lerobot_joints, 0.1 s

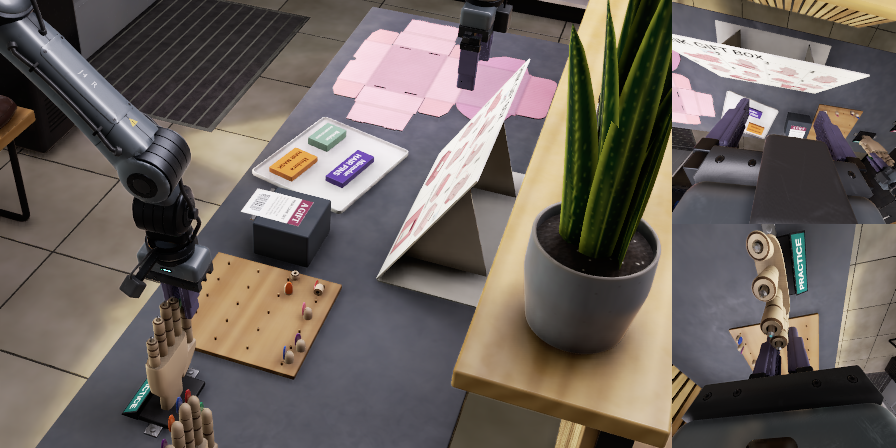R joints 9 87 -52 95 -47 0 4, 274 -541 155, 0 12 -99, -100 -1 0, 15. L joints 44 -20 -25 66 10 -114 22, 575 -54 377, 0 0 -100, 0 -100 0, 94. Torso joints 630. Base. Camera 821 -1441 1163, -25 73 -63, 94 35 3
{"right_j1.pos": 8.6, "right_j2.pos": 87.1, "right_j3.pos": -51.7, "right_j4.pos": 95.5, "right_j5.pos": -46.5, "right_j6.pos": 0.4, "right_j7.pos": 4.1, "right_grip.pos": 16, "left_j1.pos": 44.3, "left_j2.pos": -19.9, "left_j3.pos": -24.8, "left_j4.pos": 66.2, "left_j5.pos": 10.0, "left_j6.pos": -114.1, "left_j7.pos": 22.0, "left_grip.pos": 100, "t1.pos": 630.2, "forward.pos": 0.0, "left.pos": 0.0, "turn_left.pos": 0.0}

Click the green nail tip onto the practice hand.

{"right_j1.pos": 8.6, "right_j2.pos": 87.3, "right_j3.pos": -51.6, "right_j4.pos": 95.6, "right_j5.pos": -46.7, "right_j6.pos": 0.6, "right_j7.pos": 4.1, "right_grip.pos": 29, "left_j1.pos": 44.3, "left_j2.pos": -19.9, "left_j3.pos": -24.8, "left_j4.pos": 66.2, "left_j5.pos": 10.0, "left_j6.pos": -114.1, "left_j7.pos": 22.0, "left_grip.pos": 100, "t1.pos": 630.4, "forward.pos": 0.0, "left.pos": 0.0, "turn_left.pos": 0.0}
